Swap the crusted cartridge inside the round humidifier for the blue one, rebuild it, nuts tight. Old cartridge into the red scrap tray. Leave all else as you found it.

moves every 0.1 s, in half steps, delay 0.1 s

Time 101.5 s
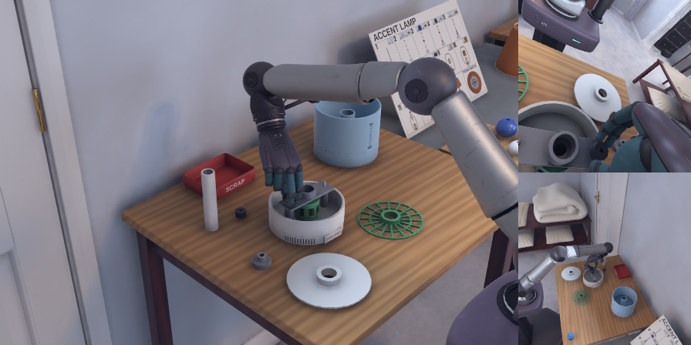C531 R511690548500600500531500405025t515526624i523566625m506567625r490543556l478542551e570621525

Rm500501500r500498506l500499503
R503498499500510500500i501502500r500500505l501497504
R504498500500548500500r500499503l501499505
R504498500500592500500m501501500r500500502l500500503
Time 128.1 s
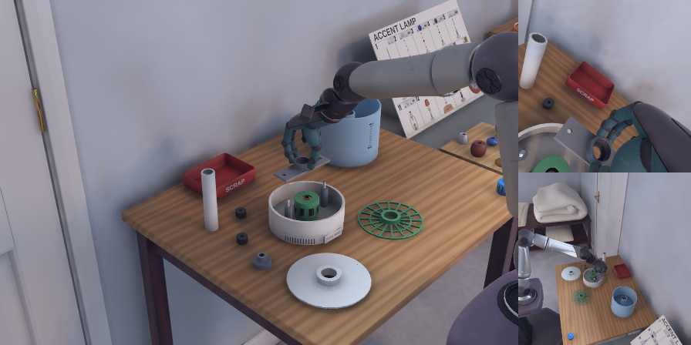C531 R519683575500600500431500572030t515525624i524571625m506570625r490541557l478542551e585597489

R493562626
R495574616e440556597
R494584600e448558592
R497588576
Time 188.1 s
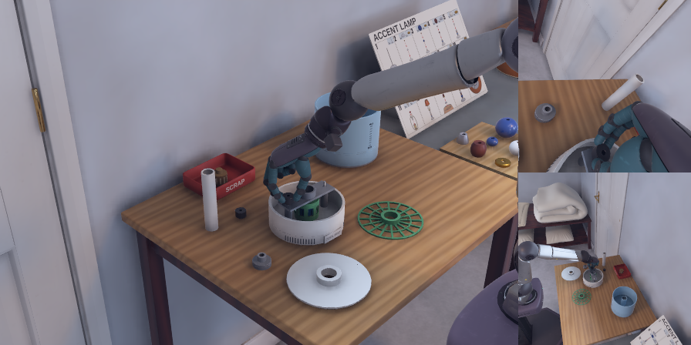C531 R511690547499600498403499525015t514530624i524559624m506562625r490543556l478541551e605595504

R501500498497586501500
R501500498498582499500
R501500498498582499500
R500500500499582497500t503521493m499486494
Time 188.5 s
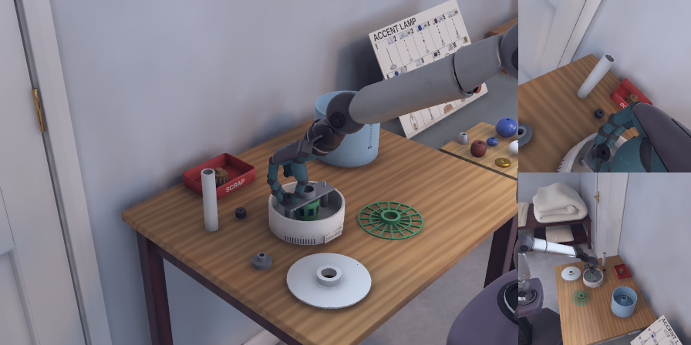C531 R510690547498600497424500565015t514530624i524559624m506562625r490543556l478541551e599593491

R500500500499592497500
R500500500499604497500
R502500501499620497500
R501498503499634497500
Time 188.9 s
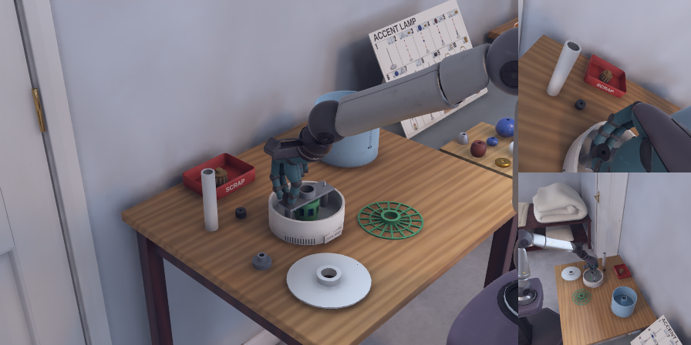C531 R510690547497600497468502595015t514530624i524559625m506562625r490543556l478541551e590595484

R501498503500644496500
R501498503498650495500
R504500501498652495500
R504500501498654495500
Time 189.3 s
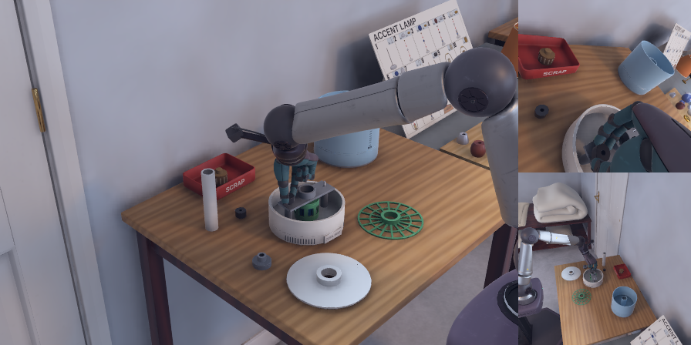C531 R510689548496600498535504594015t514530624i524559624m506561625r490543556l478541551e577600481

R504500500495654496500
R504500500495652496500
R503500497495638496500t502515496i499496499m500491497
R503500497495600496500t501504499i500499500m500497499
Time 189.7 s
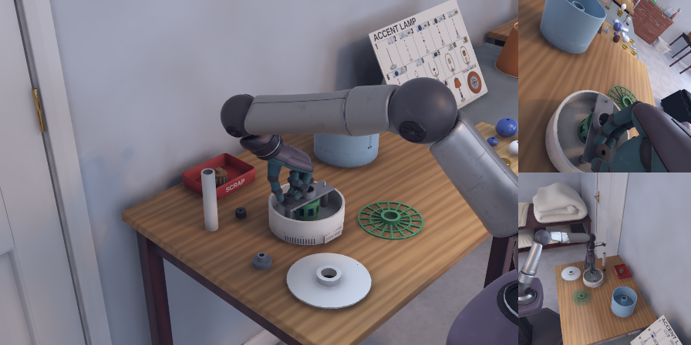C531 R511690548496600499596504528015t514530624i524559625m506562625r490543556l478541551e556616487

R501500498497558497500t500499500i500501500m500501500
R501500498498526499500t500497500i500503500m500503500
R501500498t500495500i500506500m500505500r500500501
Ri500508500m500505499r500497503l501498503
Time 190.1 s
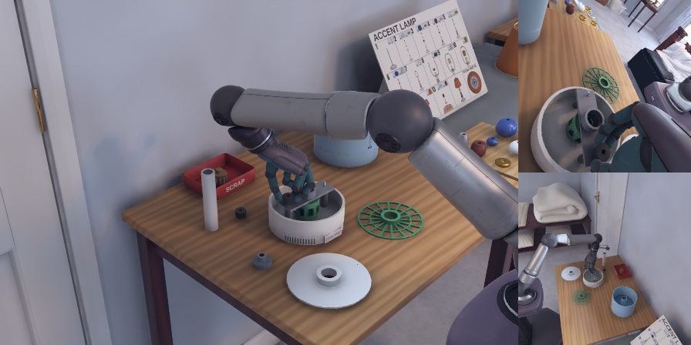C531 R511690548497600499600503503022t514527624i524562625m506566625r490543556l478541551e552620491

Rt501498500r500498506l500498505
Rm500502500r500499504
Rr500500506
R503498499500470500500r500501504l501500502
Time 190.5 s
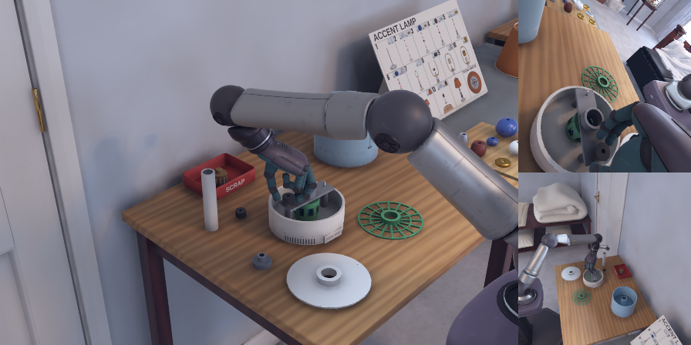C531 R511690548497600499600503503029t515525624i524568625m506569625r490540562l478539556e552620491

R503498499501426503500
R501498496503384503500r500500502l501500502
R502496494503360503500l500500502
R502498494506350502500
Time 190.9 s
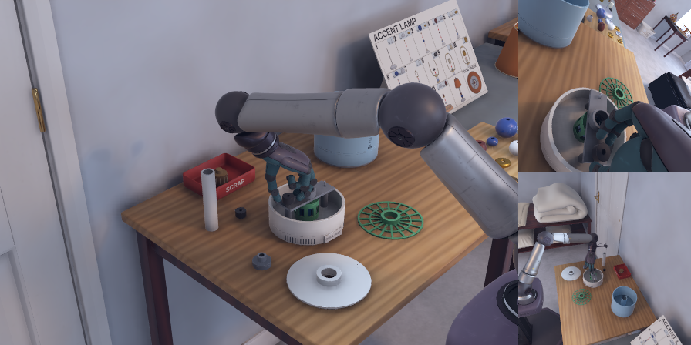C531 R511690548496600498587504549029t515525624i524568625m506569625r490541566l479539558e559612484

R501498496506346502500e618416470
R502498494506346502500m501499500
R501498496506344502500
R502498494506352502500
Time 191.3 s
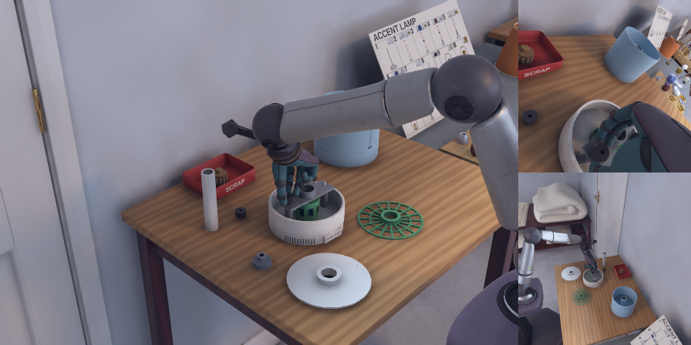C531 R511690548498600497523503597028t515525624i524568625m506568625r490540566l478539559e578600481

R502498494505362504500
R504498495505374504500
R503498497504390506500
R504496500504404506500
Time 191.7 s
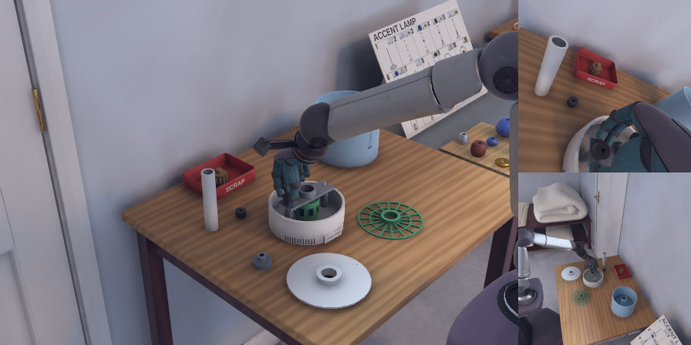C531 R511690547499600497453502588028t515525624i524568625m507568625r490540566l478539559e593594485

R504496501504414506500
R506496502503418503500
R505496504503418503500
R503496503503418503500
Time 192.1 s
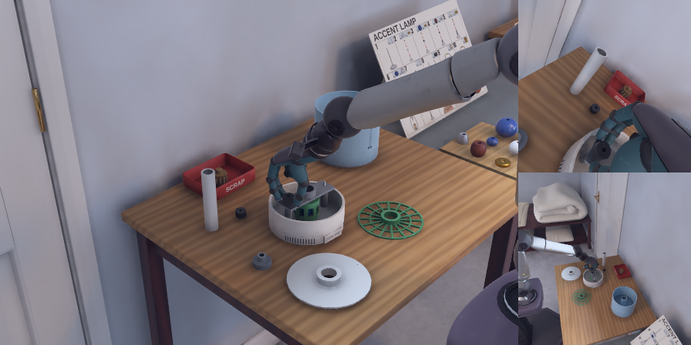C531 R511690547499600498419500558028t515525624i524568625m507568625r490540566l478539559e600594493

R501496503502418505500
R502496501500406504500
R502496501500388504500
R501494503500370504500
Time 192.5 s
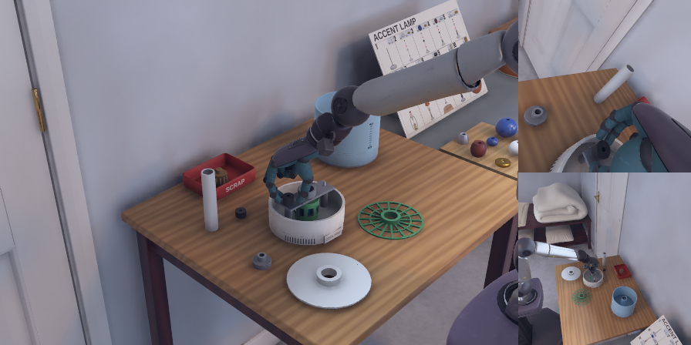C531 R511690547499600499401500513028t515525624i524568625m507568625r490540566l478539559e605596506

R501494503502356507500
R501494503502350507500
R503496503500348504500
R503498503501346503500
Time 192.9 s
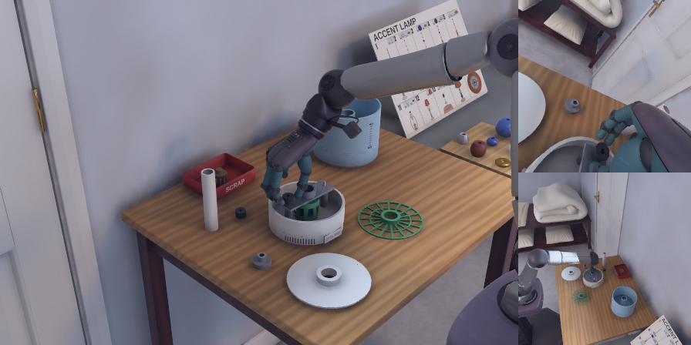C531 R511689547498600500421498438028t515525624i524568625m507568625r490540566l478539559e604607528

R503500503501346503500
R504502501502348501500
R504502501502350501500
R504500501503372499500t500505500i500497500m500495500
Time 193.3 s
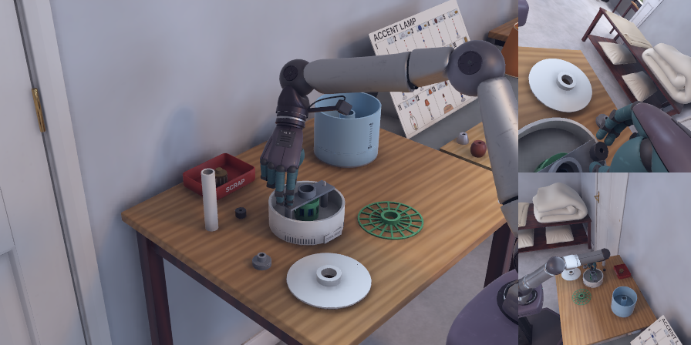C531 R511690548496600499492499400028t515525624i524568625m507568625r490540566l478539559e590622540

R502500501501412498500
R502498501501452498500m500495500
Rt500504500i500497500m500495500
Rt500499500i500497501m499500500
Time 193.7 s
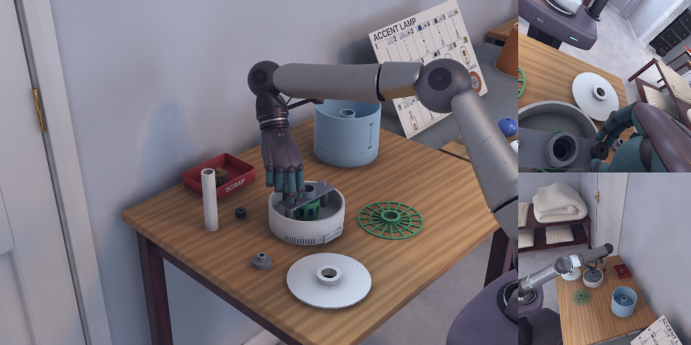C531 R511689548497600498531499405020t515529624i524565625m507564626r490540566l478539559e581628540

Ri500497501
Ri500496500
Rt500501500i500498500m500499500
R503500499500506500500t500508498i499496498m500496498r500500499
R503500499500542500500t501511497i499495498m500494498r500500497l501500497
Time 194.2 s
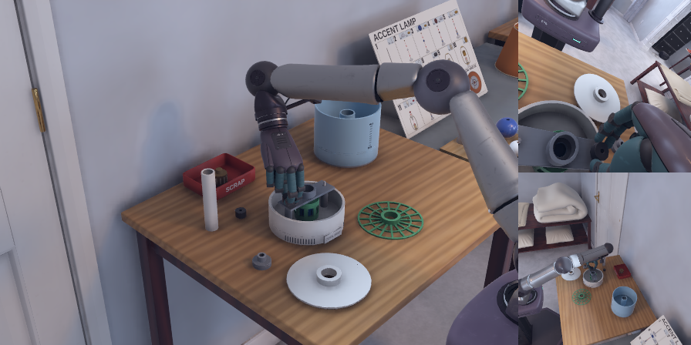C531 R511689548497600498531499405020t515528624i524563626m506564626r490540566l478539559e581629540

R503500499498586499500t501511497i499494498
R504498500496624499500t501512497i499494498m500494498r500500497
R503498499494644498500t501514496i498493498m500493497r500500497l501501498
R503498499494652498500t502516496i498492498m500492497l501501498
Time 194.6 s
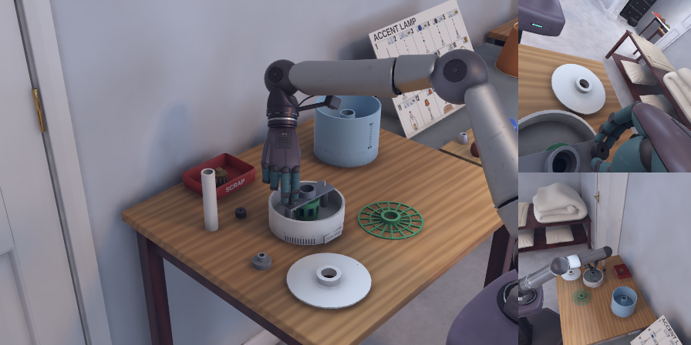C531 R511690548497600499488499401017t515530624i524562625m506563625r490540562l479539556e588624540

R503498499494654498500t502518494i498491497m500491496r500500497l500500498
R503498499496654499500t503520493i499490497m499490496l500500498
R501498498496654499500r500501497l500500498
R501498498496650499500l500501498
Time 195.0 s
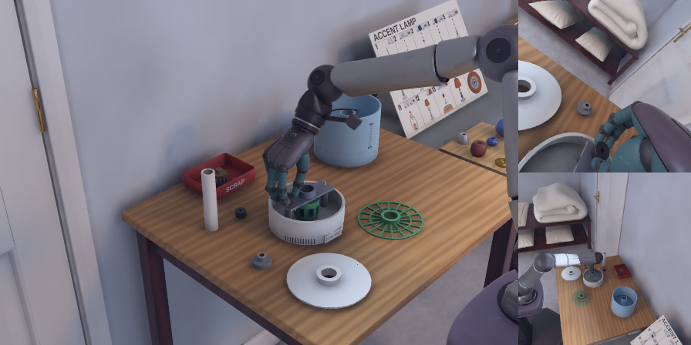C531 R511690547499600498413498451016t515531624i524561625m506562625r490540559l479540553e605605525

R503500499498646499500r500501498
R502500501498630499500
R502498501500610500500r499501499l500501499
R502498501500594500500
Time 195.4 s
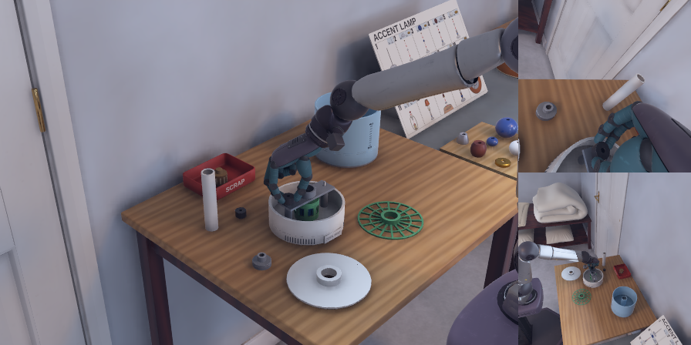C531 R511690547499600498401499516015t515531624i524561625m505563625r490541557l479541552e606597509

R503498499500586500500
R501498498500584500500t502519494r500501499
R501498498498582499500
R500498500498582499500
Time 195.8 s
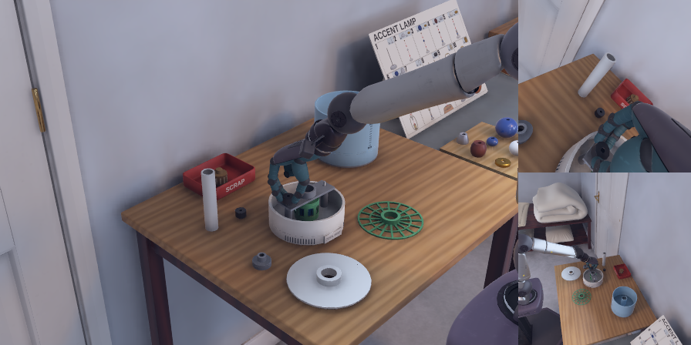C531 R511690547498600498420500560016t515531624i524561625m505563625r490542556l478542551e601594494

R502498501498588499500
R502498501499600497500
R502498501499612497500
R501498503500626496500
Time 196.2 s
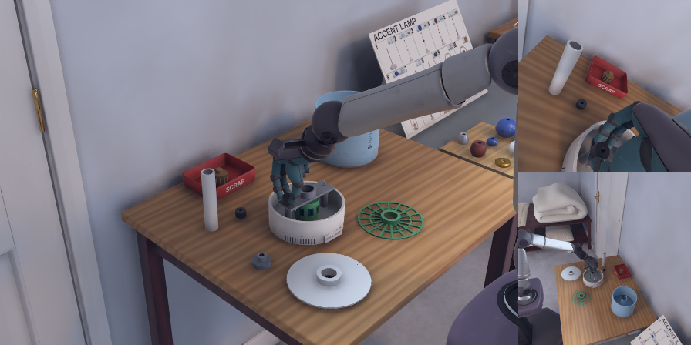C531 R511690547497600497464502593016t515531624i524561625m505563625r490543556l478542551e591595483

R501498503500638496500
R501498503498648495500
R502498501497652497500
R502498501497654497500
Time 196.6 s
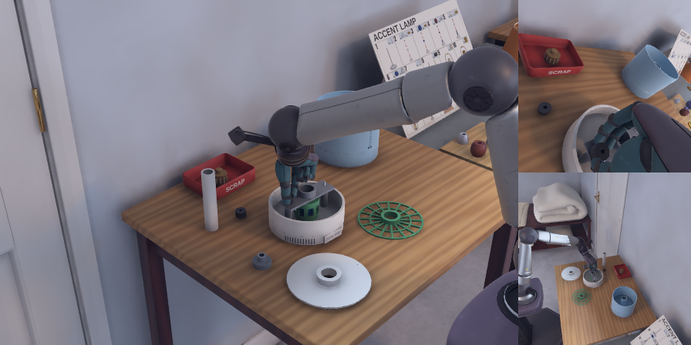C531 R511690548497600498539503592016t515530624i524560625m505562625r490543556l478542551e574602480

R503498499495654496500t503521493i498492497
R503500499495652496500
R503500499493646495500t503518494i498493497m500493497
R503498499494612498500t501508498i500497499m500497499
